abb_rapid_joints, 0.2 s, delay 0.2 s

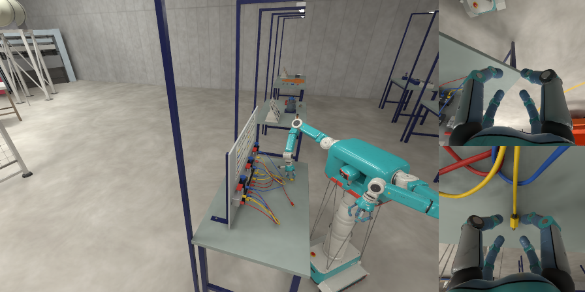R joints 29 101 -74 126 87 -51 -160, 200 -445 52, -19 14 -97, -97 -19 16, 44, tips 0 -29 123, 29 0 123, 0 29 123, -28 0 123. L joints 85 82 -64 131 98 -84 13, 378 267 319, 20 -5 -98, -54 83 -15, 44, tips 0 28 123, 29 0 123, 0 -29 123, -29 0 123. Torso joints 483. Base. Camera 1360 758 1230, -32 -81 -48, -92 38 -2
T_ROB_R: MoveAbsJ [29.4,100.7,-73.7,125.7,87.2,-50.6,-159.8], vmax, fine, tool0;
T_ROB_R: g_MoveTo 44.1;
T_ROB_R: Set_thumb [0.0,-28.7,123.1];
T_ROB_R: Set_index [28.6,0.0,122.8];
T_ROB_R: Set_middle [0.0,28.9,123.0];
T_ROB_R: Set_ring [-28.4,0.0,123.3];
T_ROB_L: MoveAbsJ [84.7,81.6,-64.3,130.6,98.2,-84.2,12.9], vmax, fine, tool0;
T_ROB_L: g_MoveTo 43.8;
T_ROB_L: Set_thumb [0.0,28.5,123.1];
T_ROB_L: Set_index [28.5,0.0,123.1];
T_ROB_L: Set_middle [0.0,-28.7,123.2];
T_ROB_L: Set_ring [-28.6,0.0,123.1];
Set_torso [483.4];
Set_base [0.0,0.0,0.0];

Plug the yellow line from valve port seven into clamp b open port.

T_ROB_R: MoveAbsJ [32.4,99.4,-77.5,124.4,86.3,-50.6,-162.0], vmax, fine, tool0;
T_ROB_R: g_MoveTo 40.5;
T_ROB_R: Set_thumb [0.0,-25.7,123.1];
T_ROB_R: Set_index [25.6,0.0,122.8];
T_ROB_R: Set_middle [0.0,25.9,123.0];
T_ROB_R: Set_ring [-25.4,0.0,123.3];
T_ROB_L: g_MoveTo 43.9;
T_ROB_L: Set_thumb [0.0,28.6,123.1];
T_ROB_L: Set_index [28.6,0.0,123.0];
T_ROB_L: Set_middle [0.0,-28.8,123.3];
T_ROB_L: Set_ring [-28.8,0.0,123.1];
Set_base [0.1,0.0,0.0];
